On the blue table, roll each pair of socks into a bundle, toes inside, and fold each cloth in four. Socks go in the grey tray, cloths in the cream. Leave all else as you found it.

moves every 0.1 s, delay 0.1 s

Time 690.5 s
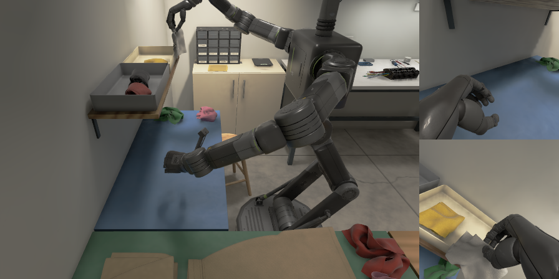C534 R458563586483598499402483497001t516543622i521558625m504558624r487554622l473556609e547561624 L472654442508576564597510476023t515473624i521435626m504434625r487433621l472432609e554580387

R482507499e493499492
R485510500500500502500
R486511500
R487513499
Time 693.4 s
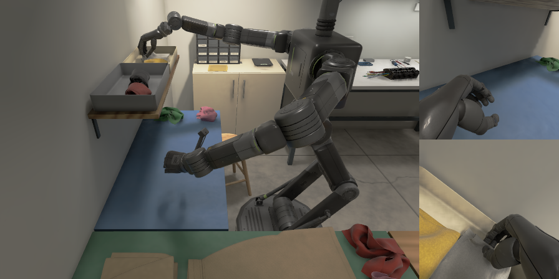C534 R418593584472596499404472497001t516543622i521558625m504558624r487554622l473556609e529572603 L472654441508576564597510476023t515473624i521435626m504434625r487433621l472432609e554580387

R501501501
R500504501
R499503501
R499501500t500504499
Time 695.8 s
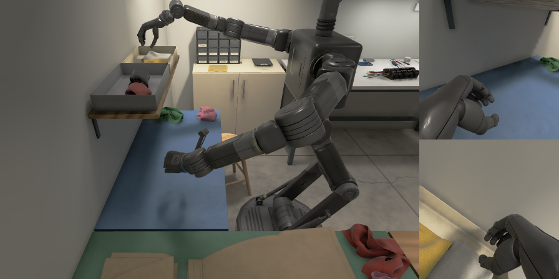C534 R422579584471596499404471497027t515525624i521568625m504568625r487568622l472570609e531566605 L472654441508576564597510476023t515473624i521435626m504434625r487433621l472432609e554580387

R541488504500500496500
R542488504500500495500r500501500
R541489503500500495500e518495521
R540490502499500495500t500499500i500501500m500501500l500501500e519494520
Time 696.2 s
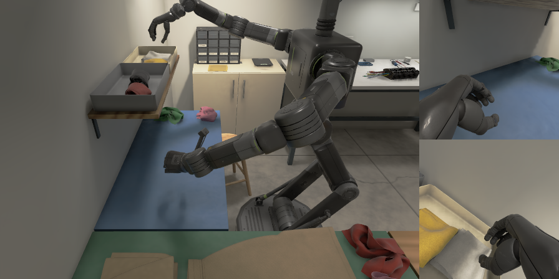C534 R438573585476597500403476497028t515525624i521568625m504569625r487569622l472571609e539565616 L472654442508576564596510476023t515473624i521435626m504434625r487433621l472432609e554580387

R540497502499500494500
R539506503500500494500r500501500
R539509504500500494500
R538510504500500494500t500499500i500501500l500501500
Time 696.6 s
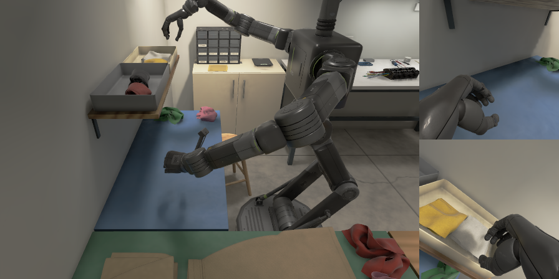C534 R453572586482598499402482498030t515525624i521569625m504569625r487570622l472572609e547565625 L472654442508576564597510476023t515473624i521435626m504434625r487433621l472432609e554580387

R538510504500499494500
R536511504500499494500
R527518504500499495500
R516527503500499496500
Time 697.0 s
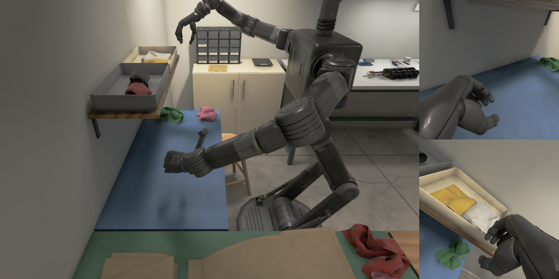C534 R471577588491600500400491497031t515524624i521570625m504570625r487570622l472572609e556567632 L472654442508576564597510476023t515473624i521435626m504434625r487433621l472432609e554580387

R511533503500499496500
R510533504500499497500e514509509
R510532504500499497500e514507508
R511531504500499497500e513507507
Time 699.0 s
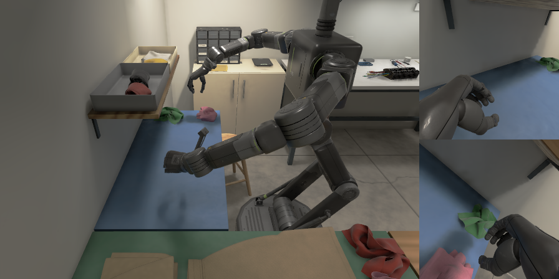C534 R481646596500600500400500494031t515524624i521570625m504570625r487570622l472572609e572585640 L472654442508576564597510476023t515473624i521435626m504434625r487433621l472432609e554580387

hold
hold
R501498499
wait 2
R501499500
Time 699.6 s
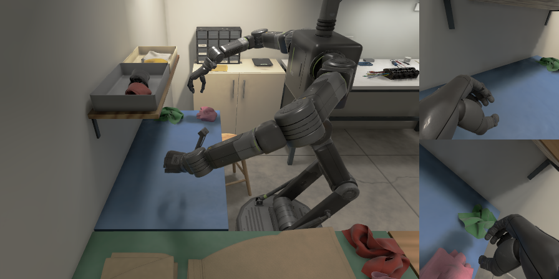C534 R481646596500600500400500494031t515524624i521570625m504570625r487570622l472572609e572584640 L472654442508576564597510476023t515473624i521435626m504434625r487433621l472432609e554580387

hold
R501501499500499500500t500499500i500501500m500502500r500501500l500501500
R503509492500493500500
R505519485500487500500t500497500i500502500m500503500r500503500l500502500
R506523482500484501500l500502500
R506523482499483501500t500497500i500502500m500502500l500503500
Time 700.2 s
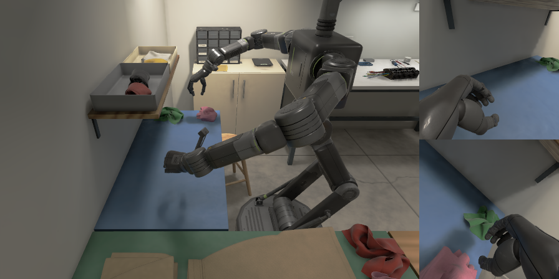C534 R482650593500600500401500484034t515523624i521571625m504572625r487572622l472573609e571586640 L472654442508576564597510476023t515473624i521435626m504434625r487433621l472432609e554580387

R506524482499483501500i500502500r500501500
R506524482500484501500t500498500i500503500m500502500r500502500l500503500
R506523482500484501500
R505522484500485501500
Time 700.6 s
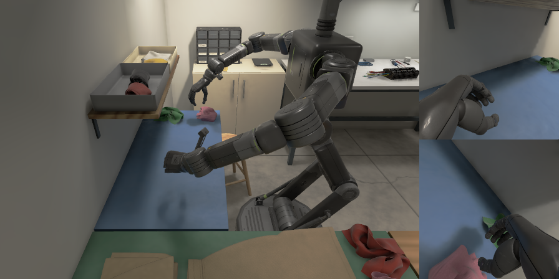C534 R484661585499600499408499460039t514520624i521574625m504574625r487574622l472576609e569590638 L472654442508576564597510476023t515473624i521435626m504434625r487433621l472432609e554580387

R504524490500490500500
R502524496
R501524500
R501524500
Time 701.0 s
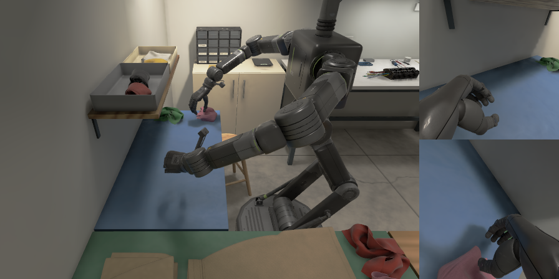C534 R485672580499600499415499447041t514519624i521575625m504575625r487575622l472578609e565594635 L472654442508576564597510476023t515473624i521435626m504434625r487433621l472432609e554580387

R501518500
R501511500
R501507500
R501506500t501502500i500498500m500498500r500498500l500498500
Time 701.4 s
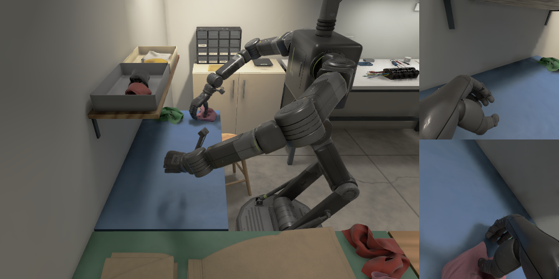C534 R485680580499600499415499447041t514519624i521575625m504575625r487575622l472578609e564598633 L472654442508576564597510476023t515473624i521435626m504434625r487433621l472432609e554580387

R502503501t501505500m500499500r500495500l500494500
Rt500503500m500498500r500497500l500498500
R503499502t500502500r500495500l500495500
R503499502t500505499i500497500m500498500l500496500
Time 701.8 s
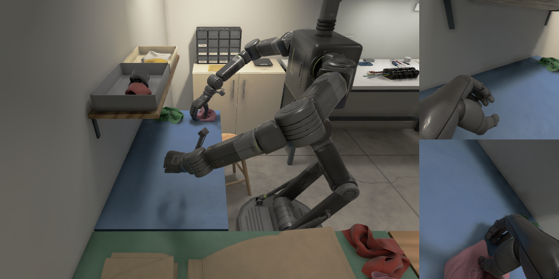C534 R486682580499600499415499447037t515522624i521574625m504574625r487572622l472574609e564598633 L472654442508576564597510476023t515473624i521435626m504434625r487433621l472432609e554580387

R503499502t500503500i500495500m500496500l500497500
R503499501t500504500m500495500r500497500l501497500
R503499501i500495500m500495500
R503499501i500499500m500499500r500496500l500496500
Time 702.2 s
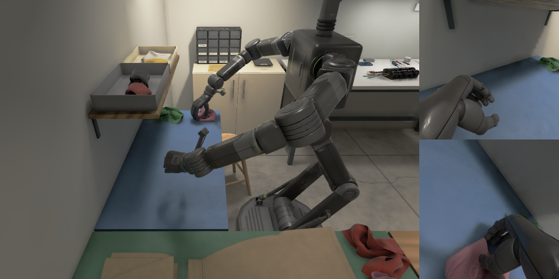C534 R487682581499600499415499447028t515526624i521569625m504570625r487568622l472570609e565598634 L472654442508576564597510476023t515473624i521435626m504434625r487433621l472432609e554580387

R503499501t500506499i500496500m500499500r500496500l500496500
R503499502t500503500i500496500m500496500r500496500l500496500
R503499502t500503500i500495500m500495500l500497500
R503499502t500502501i500495500m500495500r500496500l500496500
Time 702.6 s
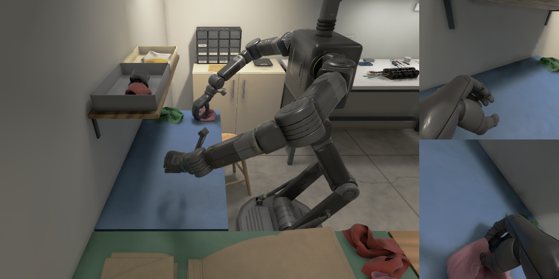C534 R488682582499600499415499447022t515530624i521566625m504568625r487564622l472566609e566598634 L472654442508576564597510476023t515473624i521435626m504434625r487433621l472432609e554580387

R503499502t500503500i500495500m500495500
R504499501t500504500i500495500m500495500r500495500l500495500
R504499501t500505500i500496500m500495500
R503499501t500503499i500498499m500499499r500495500l500495500
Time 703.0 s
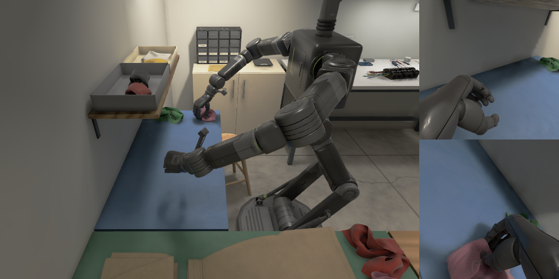C534 R489682582499600499415499447011t515533624i521559625m504560625r487559622l472561609e567598635 L472654442508576564597510476023t515473624i521435626m504434625r487433621l472432609e554580387

R503499501t500508497i500495498m500498499r500495500l500495500
R503499501t501513496i500492498m500497499
R502499501t501512496
hold
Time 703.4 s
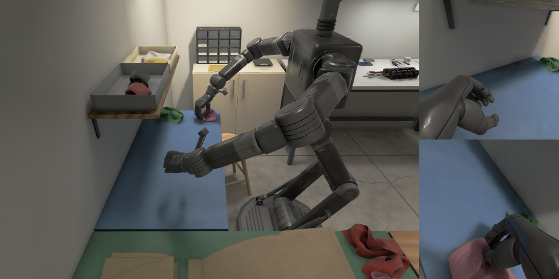C534 R490682583499600499415499447001t515540622i521555624m504557624r487553622l472555609e567597635 L472654442508576564597510476023t515473624i521435626m504434625r487433621l472432609e554580387

Rt501509497i499494498m500497499r500499500l500499500
R501497500r500498500
R500490498500501500500l500498500e499494501
R499482495500502500500t501509497
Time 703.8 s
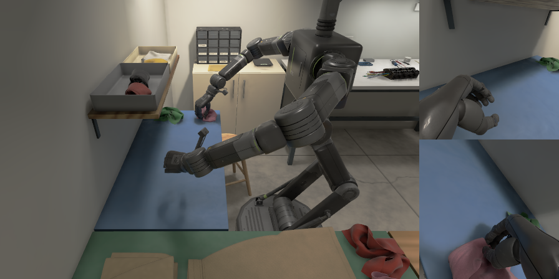C534 R490682583499600499415499447000t515542622i521555625m504555624r487552622l472554609e568597635 L472654442508576564597510476023t515473624i521435626m504434625r487433621l472432609e554580387

R499478494500502500500
R500478493500502500500i500493497
R499477493499502501500i500492497m500498500
R499480494500502500500
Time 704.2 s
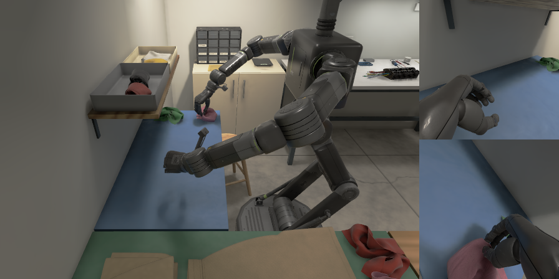C534 R489675581499600499414499449000t515543622i521555625m504554624r487551622l472553609e568594636 L472654442508576564597510476023t515473624i521435626m504434625r487433621l472432609e554580387

R500487497
Rr500499500
R501499500t501509497l500499500
hold
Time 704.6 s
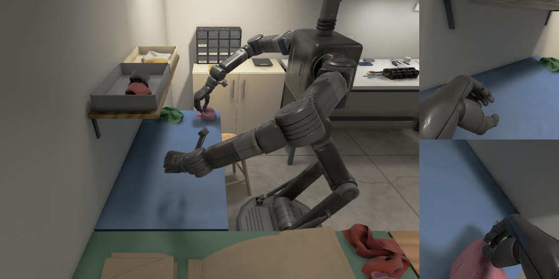C534 R489668579499600499413499451000t516543622i522555625m504553624r487551622l472553609e568593637 L472654442508576564597510476023t515473624i521435626m504434625r487433621l472432609e554580387

hold
hold
hold
R501500500
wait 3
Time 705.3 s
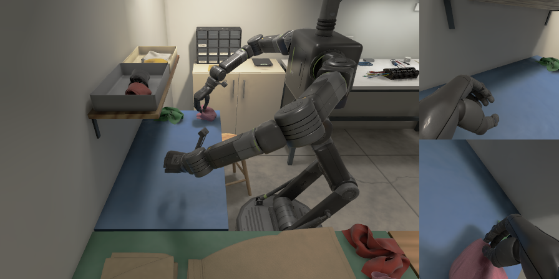C534 R489669579499600499413499451000t516543623i522556625m504553624r487550622l472552609e568593637 L472654442508576564597510476023t515473624i521435626m504434625r487433621l472432609e554580387

R499486495500502501500
R497473490499504501500
R496467488499505501500
R496467488500505500500
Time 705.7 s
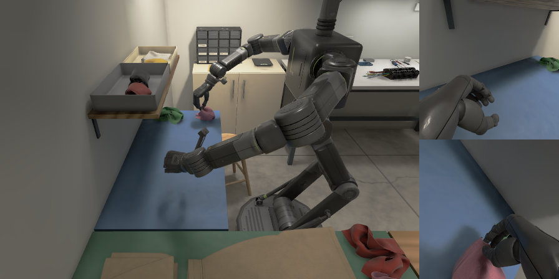C534 R488662576498600498411498455000t516543623i522556625m504553624r487550622l472552609e568592637 L472654442508576564597510476023t515473624i521435626m504434625r487433621l472432609e554580387

R496468488500504500500
R496468487500504501500
R498468482500505501500
R499467477500506501500e486495494
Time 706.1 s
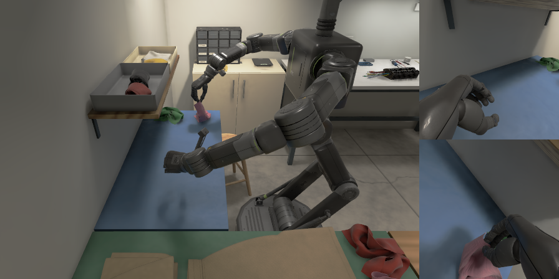C534 R486650572497600499408497460000t516543623i522556625m504554625r487550622l472552609e565590636 L472654442508576564597510476023t515473624i521435626m504434625r487433621l472432609e554580387

R500468474499507501500e483494492
R500468474499507502500e481493490
R500467474500506502500e480495488
R500467474500506502500e478497485
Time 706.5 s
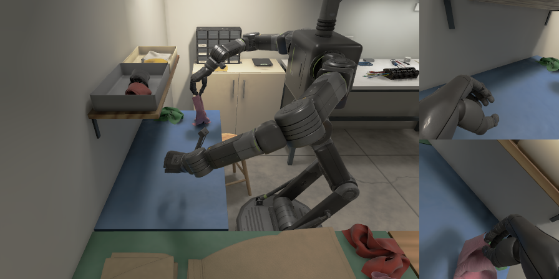C534 R485634560495600498405494470000t516543623i522556625m504554625r487550622l472552609e558587633 L472654442508576564597510476023t515473624i521435626m504434625r487433621l472432609e554580387

R500468474499507501500m501498499e476493483
R499469474499507501500
R500474472500505501500
R501479469500505501500
